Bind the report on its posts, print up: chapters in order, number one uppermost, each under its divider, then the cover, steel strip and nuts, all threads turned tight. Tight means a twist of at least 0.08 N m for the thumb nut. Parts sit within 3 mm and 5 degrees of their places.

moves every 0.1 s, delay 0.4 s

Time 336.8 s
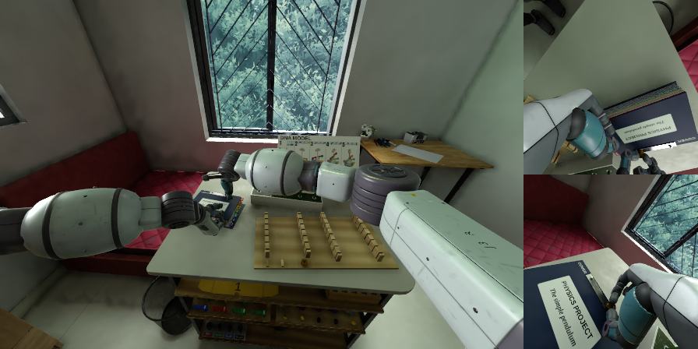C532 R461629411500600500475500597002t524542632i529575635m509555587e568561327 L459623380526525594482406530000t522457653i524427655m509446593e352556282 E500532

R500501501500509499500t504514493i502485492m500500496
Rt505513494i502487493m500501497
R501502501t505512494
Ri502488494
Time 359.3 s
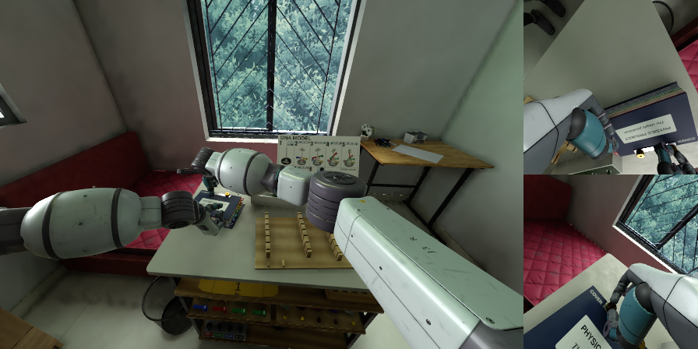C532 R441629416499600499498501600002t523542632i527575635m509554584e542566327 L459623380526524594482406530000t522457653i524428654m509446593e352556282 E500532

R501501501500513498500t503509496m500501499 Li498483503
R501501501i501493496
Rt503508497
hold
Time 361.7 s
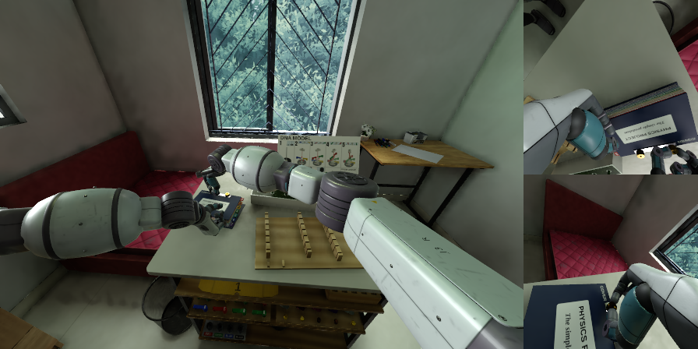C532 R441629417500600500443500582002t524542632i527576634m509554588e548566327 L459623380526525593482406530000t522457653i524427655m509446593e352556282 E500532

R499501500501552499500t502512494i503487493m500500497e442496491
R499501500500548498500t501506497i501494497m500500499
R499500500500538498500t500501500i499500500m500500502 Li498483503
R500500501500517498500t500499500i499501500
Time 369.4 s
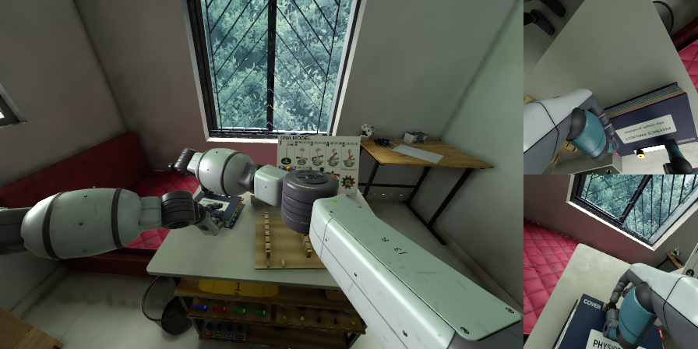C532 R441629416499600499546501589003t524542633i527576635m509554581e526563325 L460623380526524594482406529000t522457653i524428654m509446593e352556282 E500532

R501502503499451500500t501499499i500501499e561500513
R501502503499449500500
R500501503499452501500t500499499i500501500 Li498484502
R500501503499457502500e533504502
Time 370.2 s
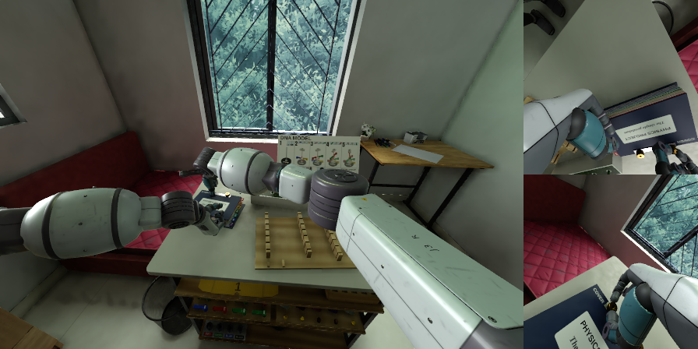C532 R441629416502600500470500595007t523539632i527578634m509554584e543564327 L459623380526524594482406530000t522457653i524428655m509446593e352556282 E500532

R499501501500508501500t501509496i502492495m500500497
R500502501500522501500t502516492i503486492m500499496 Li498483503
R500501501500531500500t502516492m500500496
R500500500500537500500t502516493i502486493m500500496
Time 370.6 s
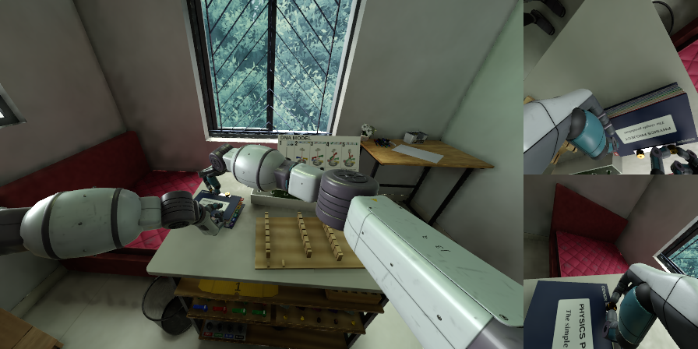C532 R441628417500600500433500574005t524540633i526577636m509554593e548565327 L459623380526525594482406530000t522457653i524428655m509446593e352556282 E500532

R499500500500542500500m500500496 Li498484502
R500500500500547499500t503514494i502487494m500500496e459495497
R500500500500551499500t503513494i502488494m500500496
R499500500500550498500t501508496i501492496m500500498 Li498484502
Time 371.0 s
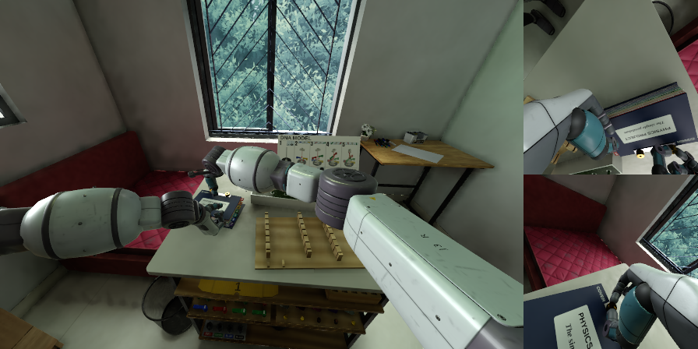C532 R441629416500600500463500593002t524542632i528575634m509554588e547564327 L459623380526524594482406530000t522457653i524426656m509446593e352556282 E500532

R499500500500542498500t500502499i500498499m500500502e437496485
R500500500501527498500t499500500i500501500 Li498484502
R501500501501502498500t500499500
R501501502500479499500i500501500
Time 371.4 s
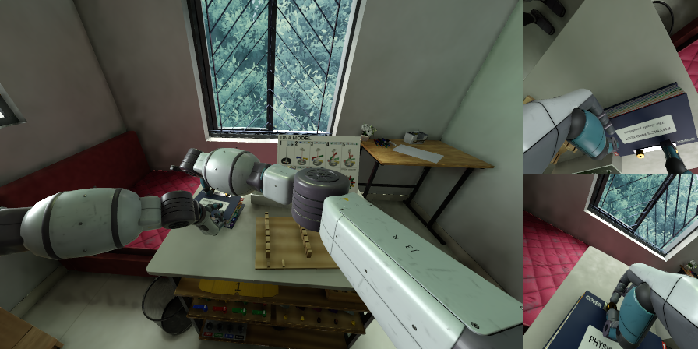C532 R441629416498600500532501595002t524542633i527575635m509554583e533563326 L459623380526524594482406530000t522457653i524427655m509446593e352556282 E500532

R502501504499460500500t501499499i500501499e554500514
R501502504499450500500t500499499i500502499e561499513
R501502503499449501500e555501509
R500502502499453501500
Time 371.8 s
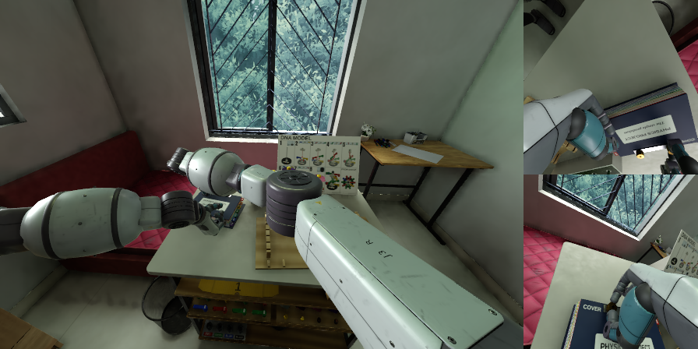C532 R441628416500600500552500585005t523540633i526577635m509554585e518562322 L460623380526524594481406530000t522457653i524427655m509446593e352556282 E500532

R500501503499458502500
R500502502499463502500t501500501i500501501m500500507e520501501
R500501503499469502500t501503501i500497501m499500508
R499500503500475501500i500496501
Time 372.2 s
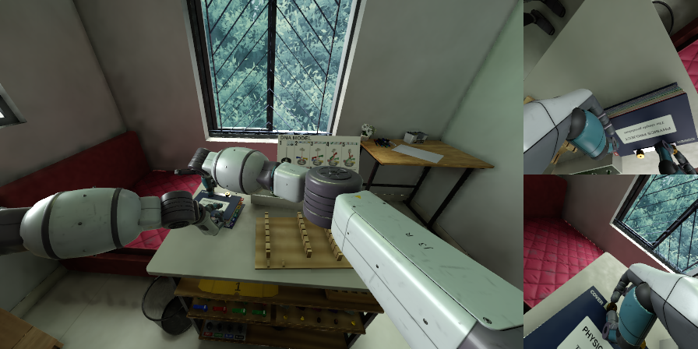C532 R441629416502600500485500599007t523539632i526579634m509554585e539563327 L459623380526524594482406530000t522457653i524427655m509446593e352556282 E500532

R499502501500490501500t501500500i500498500
R499501501499507501500t501506497i501495497m500500498
R500502501499522501500t502514493i503487493m501500496
R500501500500531500500t502519490i503483490
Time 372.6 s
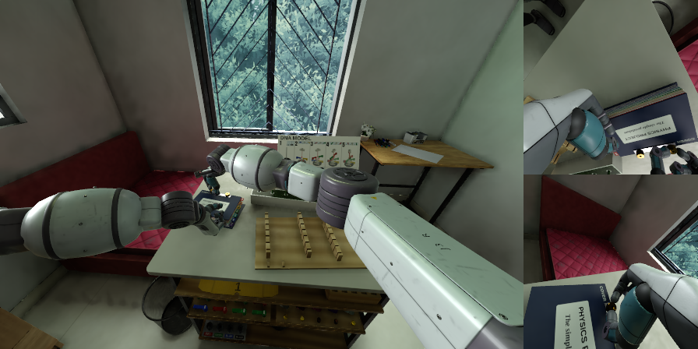C532 R441629417501600500438500578006t524540633i526578635m508554592e548564327 L459623380526524594482406530000t522457653i524427655m509446593e352556282 E500532

R500500500500537500500t503518492i503485492m500500496
R499500500501542500500t502518492i503484492m500500496
R499500500501546499500t502517493m500500496e461496497
R499500500500550499500t502516493i502485493m500500496 Li498483503
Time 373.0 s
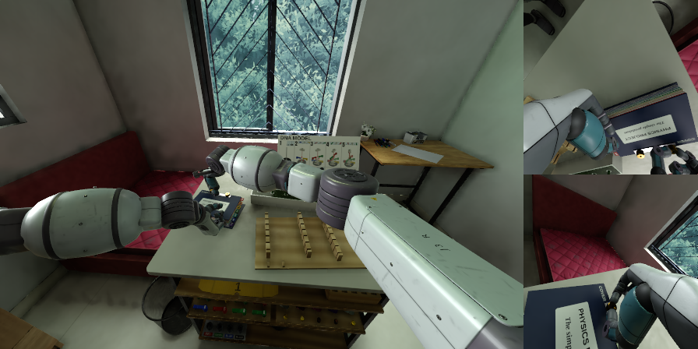C532 R441629417500600500451500587003t524542632i527576634m509554590e548564327 L459623380526525594482406530000t522457653i524427655m509446593e352556282 E500532

R499500500500550498500t502514493i503487493m500500496
R499500500501543498500t502513494i502488494m500500496e437496485 Li498483502
R499500500501531498500t502511495i502490495m500500497
R500500501500516498500t502510496i502491495m500501497 Li498484502
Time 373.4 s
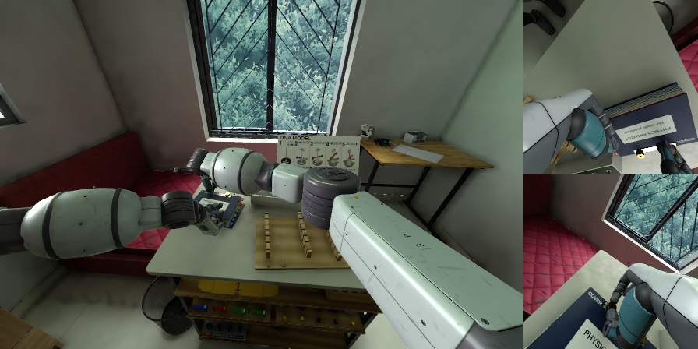C532 R441629416499600500513501599002t524542633i526576635m509554585e538563327 L459623380526524594482406530000t522457653i524427655m509446593e352556282 E500532

Rt502509496i502492496
Rt502508497i501492496m500501499
Ri501493496
Rt501505498i501495498
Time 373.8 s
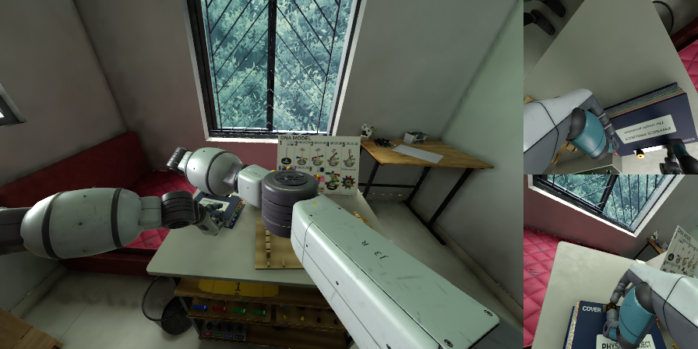C532 R441629415499600500563501577003t524542633i527576635m509554580e515562321 L460623380526524594481406530000t522457653i524427655m509446593e352556282 E500532

R500501501500501500500t500501499i501499499
R500501502500498500500t499500500i501500500
R500501502500486500500t500500499i500501500
R501502503500473500500t500500499
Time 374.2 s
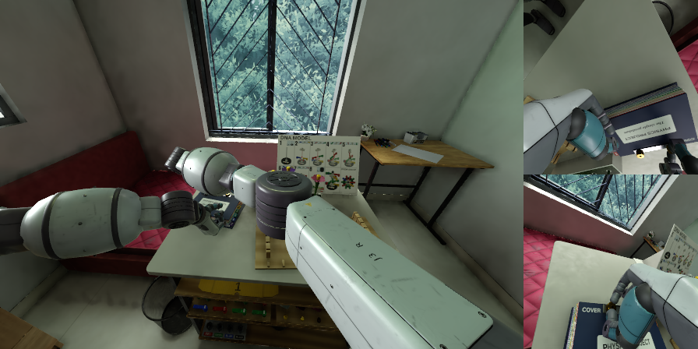C532 R441629415500600500564500576004t524542633i527576635m509555579e512562320 L459623380526524594482406530000t522457653i524427655m509446593e352556282 E500532

R502502504499460500500t500499500i499501500e558500515 Li498484502
R501502504499450501500t500498500i500502500e563499514
R501502503499448501500t500498500e559501509
R501502502499451502500e546499506
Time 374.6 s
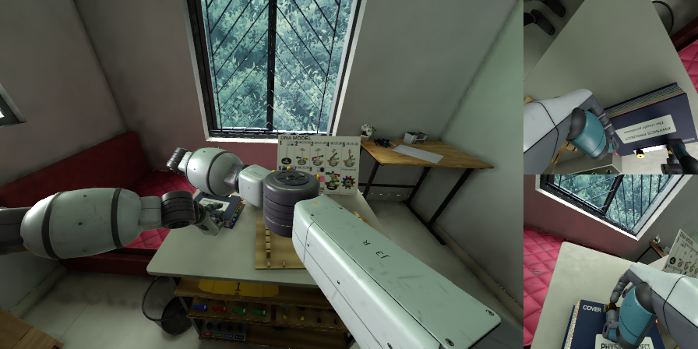C532 R441629416501600500553499585006t524540633i527577636m509555579e516562322 L460623380526524594481406529000t522457653i524427655m509446593e352556282 E500532

R500502502499457502500
R499501503499463502500t500501501i499499500m500499513
R499502502499469502500t500504501i499495500m500499514e510506500
R500502502499475501500t501505499i500496498m500500510
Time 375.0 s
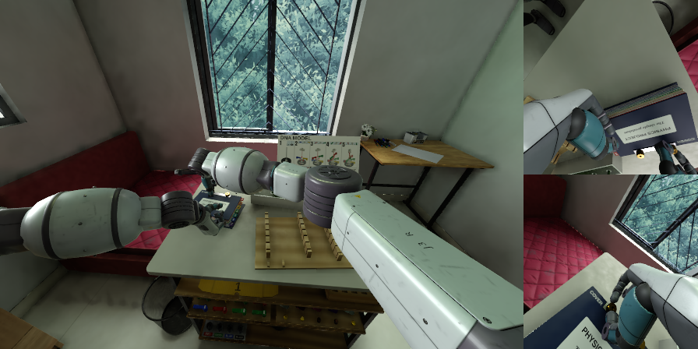C532 R441629416502600500484500599009t524538633i527579636m509555579e539562327 L459623380526524594482406530000t522457653i524428655m509446593e352556282 E500532

R500501502499491501500t502512495i502490495m500501500
R499502501499509501500t502518490i503484490m500500496 Li498483503
R500501500500524501500t502519491i503483491e500506499
R500500500500533500500m500500496e493512497
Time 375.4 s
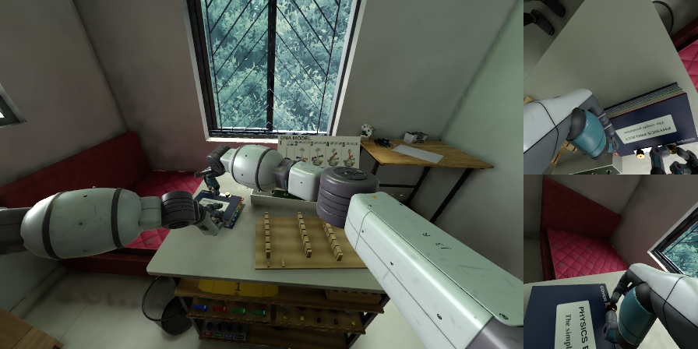C532 R441629417501600501437500578006t524539634i526577636m509554591e548563327 L459623380526524594482406530000t522457653i524428655m509446593e352556282 E500532

R500500500500539500500t503517492i503484492m500500496
R499500500500543499500t503516493i503485493m500500496
R499500500501547499500t503513494i503487494m500500496e458495496
R499500500501551499500t503512494i502489494m500500496
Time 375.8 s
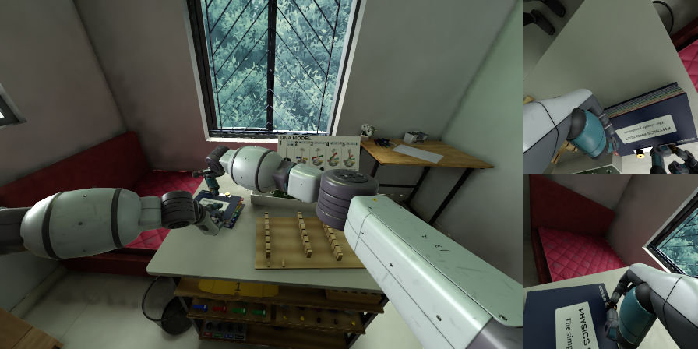C532 R441629417500600500453500588002t523542632i527575634m509554588e548565327 L459623380526524594482406530000t522457653i524427655m509446593e352556282 E500532

R499500500500549499500t501507497i500494497m500500499 Li499485502
R499500500500541498500t500501500i499500500m500500502
R500500500500523498500t501500500i500501500m500500503
R501500501500497498500t501500500i500501500e504496501
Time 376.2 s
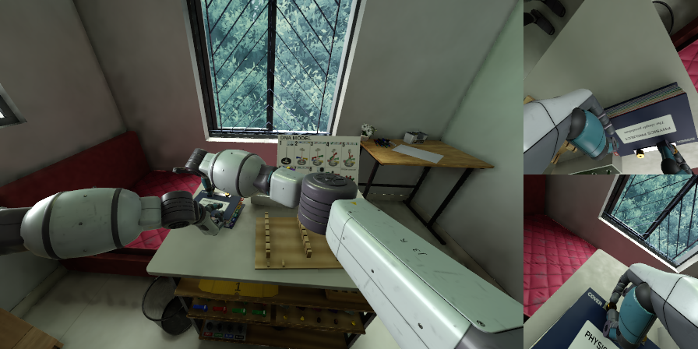C532 R441629416499600500517500599003t523542633i528575635m509555583e537566326 L459623380526524594482406529000t522457653i524426655m509446593e352556282 E500532

R501501502500474499500t500499499i500500499e540499511
R502502504500457500500i500501499
R501502503499449500500t500498499i500502499e561503512
R500502503499450501500
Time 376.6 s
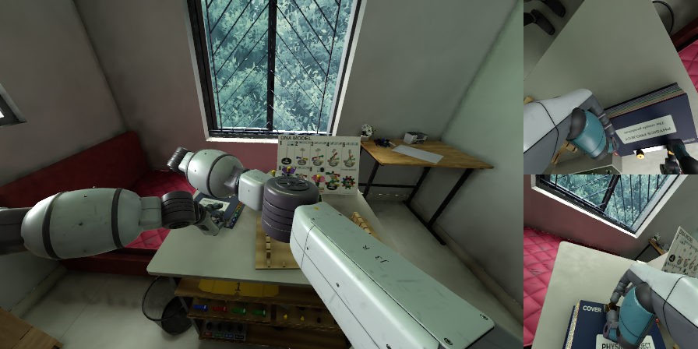C532 R441629416499600500559501581005t523540633i526577635m509554584e516566321 L460623380526524594481406530000t522457653i524427655m509446593e353556282 E500532

R499502503499453501500i500501500 Li498484502
R500502502499458501500i500500501m500500504e528503502
R500501502499463502500t501502501m500500509e518497502
R500500503499470502500t501504501i500496501
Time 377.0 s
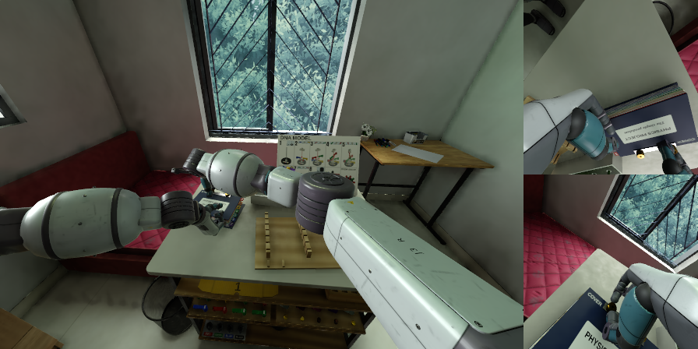C532 R441629416502600500499500600008t523538633i526578634m509554584e535566326 L459623380526525594482406530000t522457653i524427655m509446593e352556282 E500532

R500501502499478502500t501502500i500498499m500500504
R499503501499495501500t501508496i501492496m500500498
R500502501500512501500t502515492i503486492m500499496
R500501500500526500500t503519490i504482490m500499496
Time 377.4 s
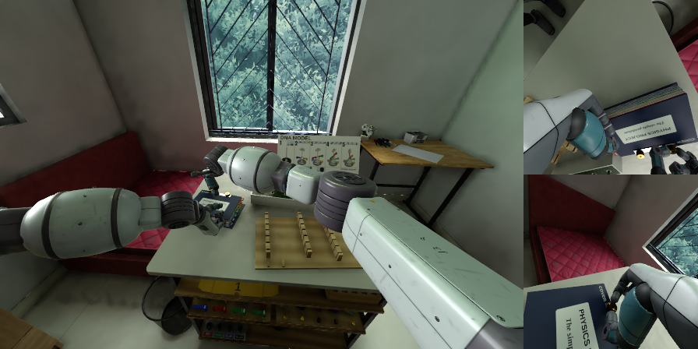C532 R441629417501600501443500582007t524539633i526579635m509554591e547566327 L459623380526524594482406530000t522457653i524428655m509446593e352556282 E500532

R500501500500534500500t502518491i503483491m500500496
R499501500500540500500t502518492i502482491m500500496
R499501500500544500500t502517492i502484492m500500496 Li498483503
R499501500501548499500t502516493m500500496
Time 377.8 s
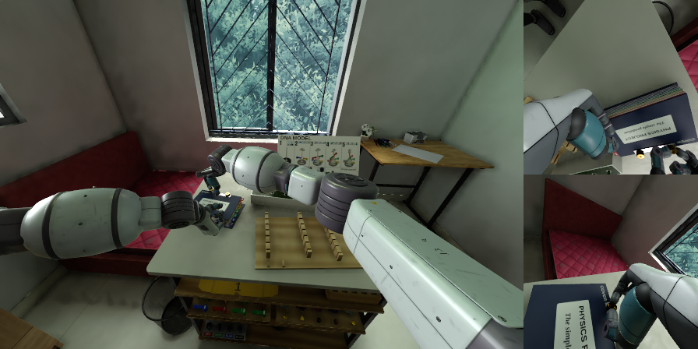C532 R441629417500600500444500583002t524542632i527576634m509554590e548567327 L459623380526525593482406530000t522457653i524428655m509446593e352556282 E500532

R499501499500552499500t502514494i502487494m500500497e441495491
R499501500500548498500t501507497i500494497m500500499
R499501500500538498500t500500499i499500500m500500502 Li498484502
R499501500500517498500t501499500i500501500
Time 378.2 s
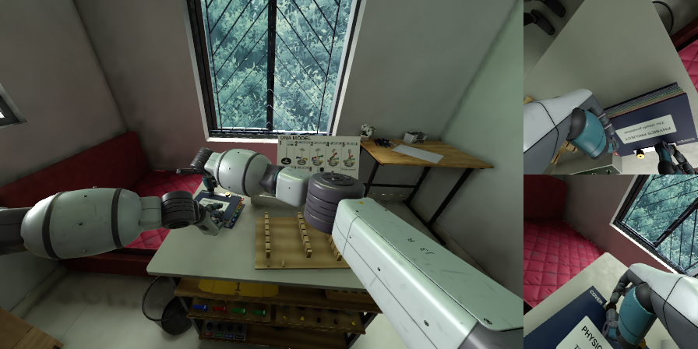C532 R441629416499600500502501600002t524542632i528575635m509554585e541566326 L459623380526524594482406529000t522457653i524427655m509446593e352556282 E500532

R500501502500492498500m500500502
R501501503500470499500t501499500i500500499e544501512 Li498484502
R502502503500455500500t500498499i499501499
R501502503499449501500i500502500e561501512 Li498484502
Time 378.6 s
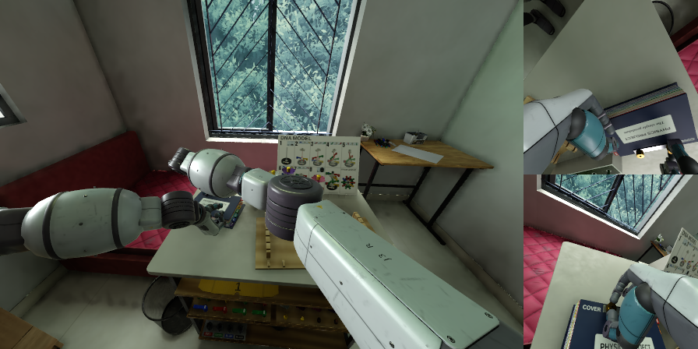C532 R441629416499600500560501580004t524541633i527576636m509554584e518565322 L460623380526524594481406529000t522457653i524427655m509446593e352556282 E500532

R500502503499450501500
R500501503499454501500t500499500i500501500
R500502502499459502500e526502502
R500501503499464502500t500502501i499498500m500501508 Li498483503
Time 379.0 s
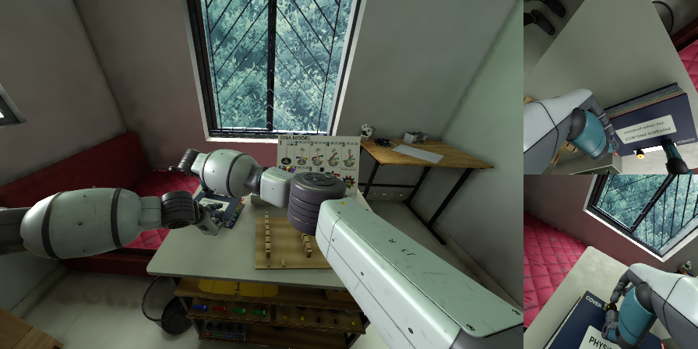C532 R441629416501600500514500599006t524539632i527578635m509554585e531565325 L459623380526525594482406530000t522457653i524428655m509446593e352556282 E500532

R500501503499471502500t500501501i499500500e507501500
R499503502499481501500t501507499i501494498m500501504
R500501502500499501500t501514494i502487494m500500497
R500501500500516501500t503521490i504481490
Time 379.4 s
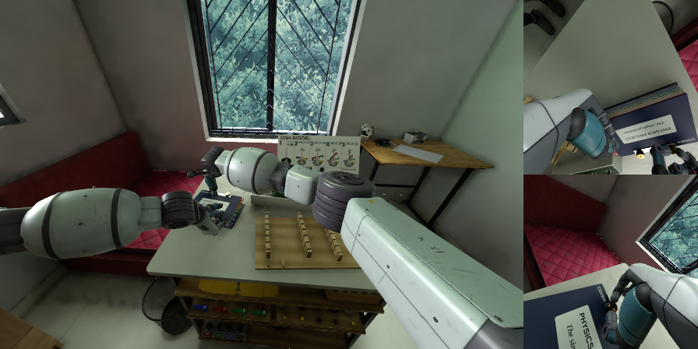C532 R441629417501600501445500584008t524538632i527578635m509554587e548566327 L459623380526524594482406530000t522457653i524427655m509446593e352556282 E500532

R500501500500528500500m500500496e496500500
R499501500500535500500i503482491m500500496 Li498484502
R499501500500540500500t504518491i501483491m500500496
R499501500500544500500t504516493i500485493m500500496e467495498
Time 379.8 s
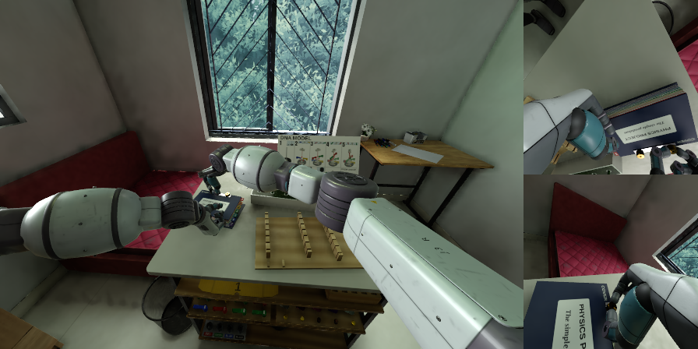C532 R441629417500600500438500578003t524541632i527575634m509554590e548566327 L459623380526524594482406530000t522457653i524427655m509446593e352556282 E500532

R499501500500549499500t504514493i499487493m500500496
R499501500500552499500t504512494i499489494m500500496
R499501499500546498500t504510495i500491495m500500496e436495486
R500501499500536498500t503509496i501493496m500501497
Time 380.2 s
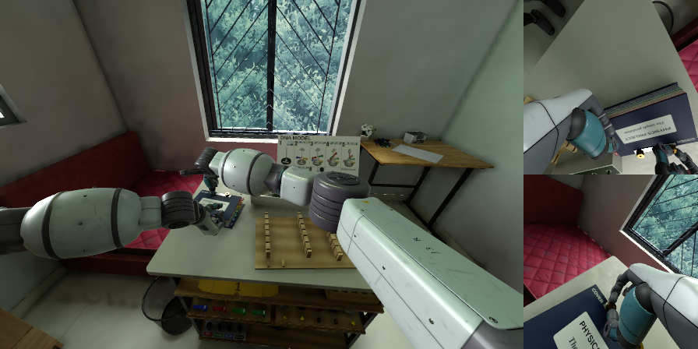C532 R441629416499600500487500599002t522542632i530575635m509554585e544566327 L459623380526524594482406530000t522457653i524427655m509446593e352556282 E500532

R500501500500522498500t503508497i501493497
Ri501494497
Li498483502
R501501501
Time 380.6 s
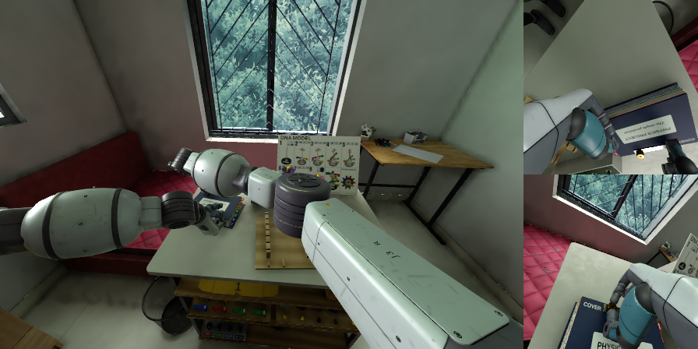C532 R441629416499600500554501584003t523542633i527575635m509555580e522565323 L460623380526524594481406530000t522457653i524427655m509446593e352556282 E500532

Rt502507497i501495497
R500501501500501500500t501503499i501498499
Rt499500500i500500501
R500501502500491500500t500499500i500501500
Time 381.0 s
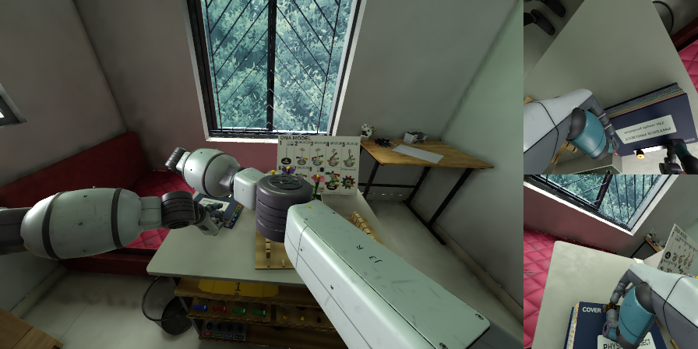C532 R441629416500600500564500577004t524541633i527575635m509556579e512564320 L459623380526524594482406530000t522457653i524428655m509446593e352556282 E500532

R500502503500478500500
R502503503499464500500t501499500i500500499e555503515 Li498482503
R501502503499453501500t500498500i499502500
R501502503499449501500e560502511
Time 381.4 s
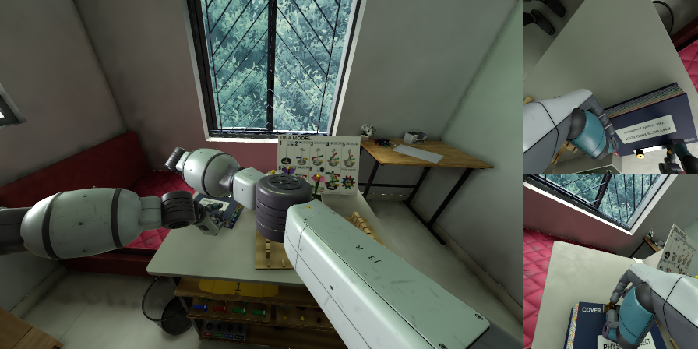C532 R441629416500600500564500577005t523540633i527576636m509556579e512564320 L460623380526524594482406530000t522457653i524428655m509446593e352556282 E500532

R500502503499450501500i500501500
R499501503499455502500m500499505
R499501502499460502500m500500507e524500502 Li498484502
R499501503499466502500t500504500i500497500m499499513
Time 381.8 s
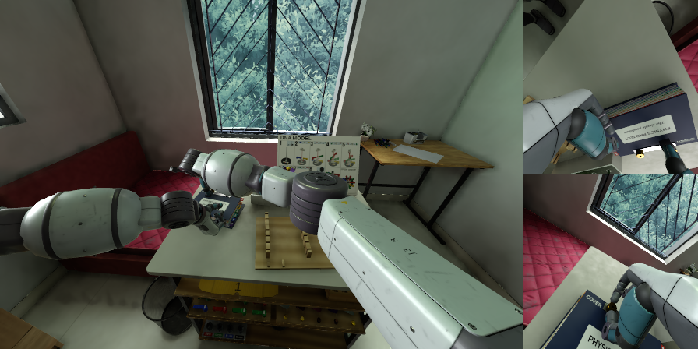C532 R441629416501600500511500599008t524538633i526578635m509556579e532565325 L459623380526524594482406530000t522457653i524426655m509446593e352556282 E500532

R500501503499472502500t500502499i500498499e506501500
R499502501499484502500t501508497i501493497m500500503
R500501502500502501500t502515493i503486493m500500497
R500501501500518500500t503521490i504481490m500500496e499501500
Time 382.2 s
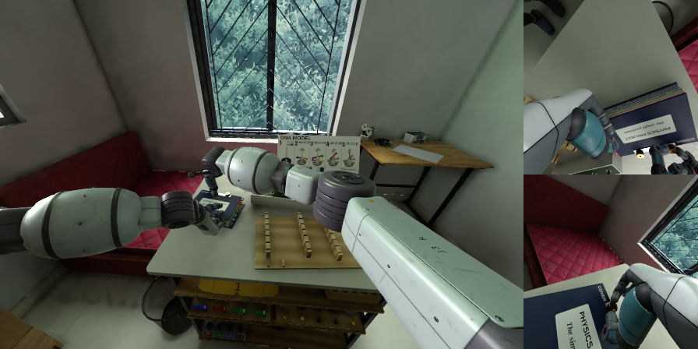C532 R441629417502600501449500586009t524538633i526579635m509555585e547566327 L459623380526524594482406530000t522457653i524427655m509446593e352556282 E500532

R500501500500530500500t503519491m500500496
R499501500500537500500m500500496
R498501499500541500500t503517492i499484491m500500496
R498501499500545500500t503515493i498486493m500500496e463496498
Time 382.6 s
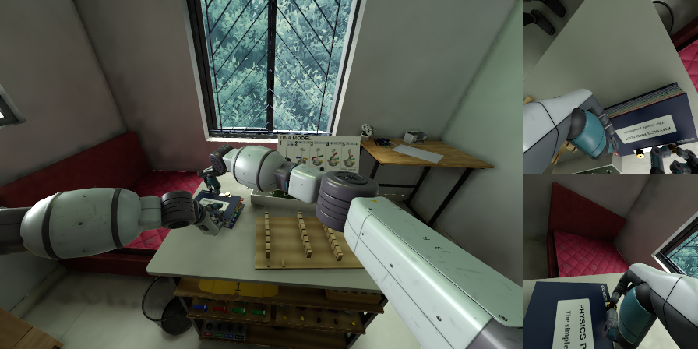C532 R441629417500600500439500579003t524542632i527575634m508554589e548566327 L459623380526524594482406530000t522457653i524427655m509446593e352556282 E500532

R498501499500550499500t502512494i498488494m500500496
R498501500500551499500t502509496i500491496m500500498
R499501500500544498500t501503499i501497499m500500501e435494486 Li498484503
R499501500500532498500t501500500i502500500m500500503
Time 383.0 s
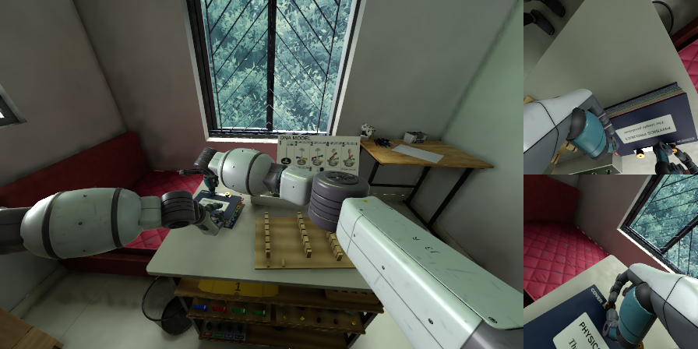C532 R442629416499600500491500600002t524542633i530575635m508554584e543566327 L459623380526524594482406529000t522457653i524427655m509446593e352556282 E500532

R499501501500507498500i501501500m500500502
R500501502500482499500t501500499i501501499
R502502503500463499500t500499499i500501499
R502502504499452500500t500498499i500502499e561501513 Li498485502
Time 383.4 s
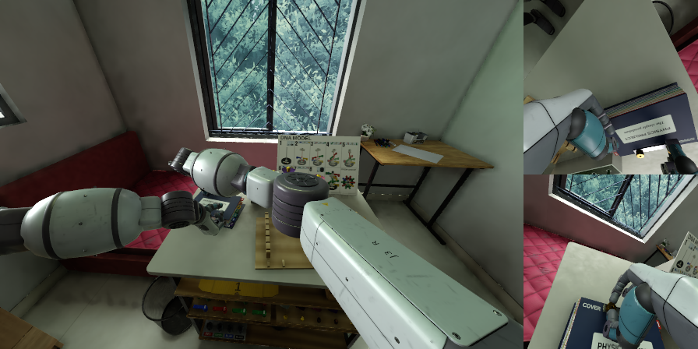C532 R441629416499600500556501583003t523541633i529575636m508554582e521564323 L460623380526524594482406529001t522457653i524426656m509446593e352556282 E500532

R501502503499449500500t500498500i500502500e556500510
R500501503499451501500
R499501503499456502500 Li498486502
R500501503499461502500t500501501i498500500m500500508e522501501
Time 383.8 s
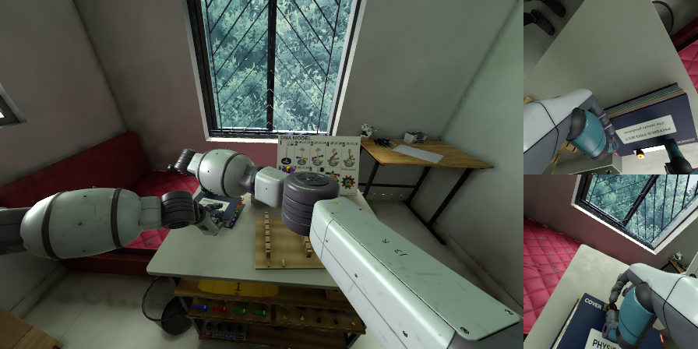C532 R441629416501600500526500597006t524539632i530577635m508554584e527565324 L459623380526524594482406530000t522457653i524426656m509446593e352556282 E500532

R500502502499467502500t500504501i497497501m500500509 Li499486501
R500501503499474502500t500503500i497498500e504501500
R499502502499488501500t501509496i500492496m500501500
R499501501500506501500t502516492i503485492m500500496
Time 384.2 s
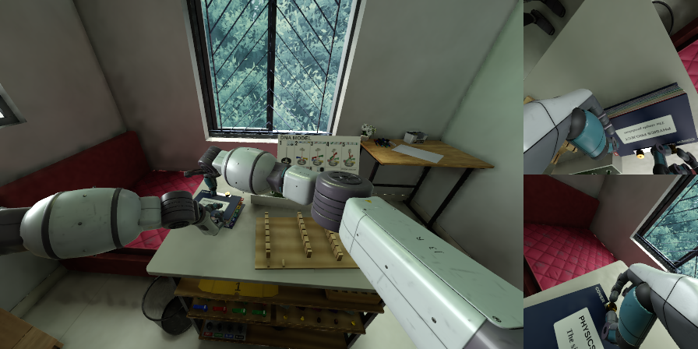C532 R441629417501600500458500591008t524538633i530579635m508554584e545566327 L459623380526525594482406530000t522457653i524427656m509446593e352556282 E500532

R500502500500521501500t503520490i504482490e500501501 Li498483503
R500501500500531500500t503516492i503486492m500500496
R499501500500538500500t503518492i501483492m500500496
R499500500500543500500t503517492i500484492m500500496 Li498483503
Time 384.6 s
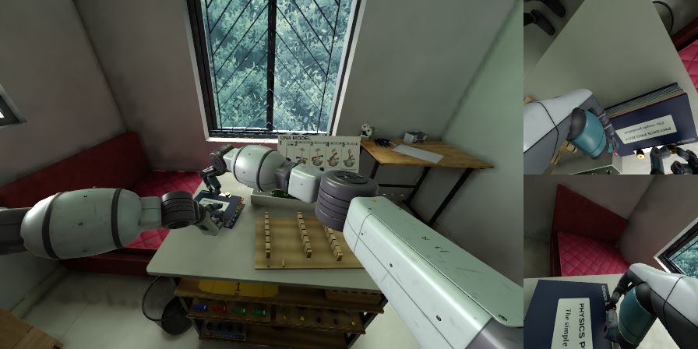C532 R441629417500600500435500576004t524541633i527576634m508555591e548565327 L459623380526525594482406530000t522457653i524429654m509446593e352556282 E500532

R499500500500547499500t504516493i502486493m500500496e461495496
R499501500500551499500t503515493i503487493m500500496 Li498483503
R499500500501550498500t502509496i502492496m500500498
R499500500501542498500t500502499i499498499m500500502e437495486 Li498484502
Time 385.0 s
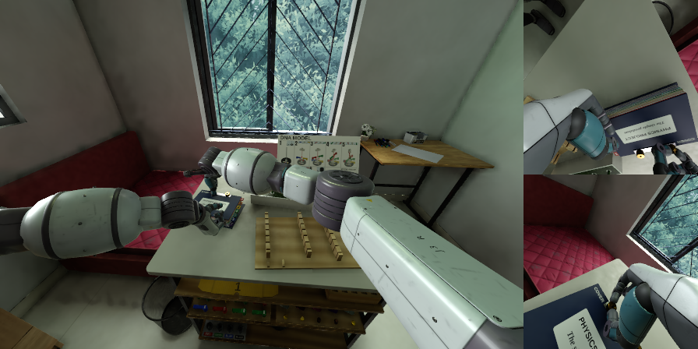C532 R441629416499600500477500597003t523542633i526576635m508554586e546565327 L459623380526524594482406530000t522457653i524428655m509446593e352556282 E500532

R499500500500527498500t500499500i499500500
R500500501500502498500i499501500
R501501503500479499500
R502502504500461500500t500499499i500500499e555501514
